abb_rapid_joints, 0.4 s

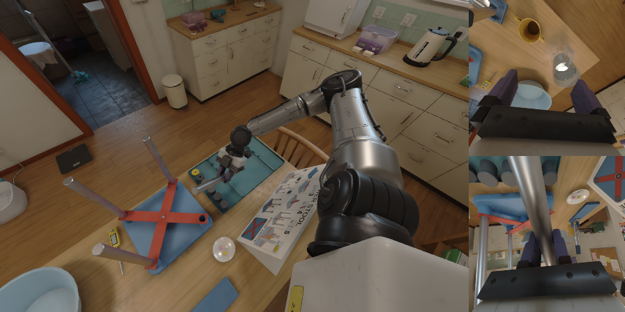R joints 10 86 -41 118 112 -41 -69, 351 -359 203, 14 62 -77, -97 23 0, 24. L joints 66 75 -72 133 82 -90 58, 360 330 310, 0 0 -100, 0 100 0, 94. Torso joints 549. Base. Camera 188 -67 808, 22 -54 -81, -92 -38 0
T_ROB_R: MoveAbsJ [9.6,86.2,-41.3,118.2,111.8,-41.0,-68.8], vmax, fine, tool0;
T_ROB_R: g_MoveTo 23.8;
T_ROB_L: MoveAbsJ [66.3,74.9,-72.1,133.5,82.1,-90.5,57.6], vmax, fine, tool0;
T_ROB_L: g_MoveTo 94.0;
Set_torso [548.5];
Set_base [0.0,0.0,0.0];

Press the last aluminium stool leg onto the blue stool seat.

T_ROB_R: MoveAbsJ [9.6,82.0,-37.2,119.3,132.0,-43.5,-84.7], vmax, fine, tool0;
T_ROB_R: g_MoveTo 13.8;
Set_base [0.0,0.2,0.0];
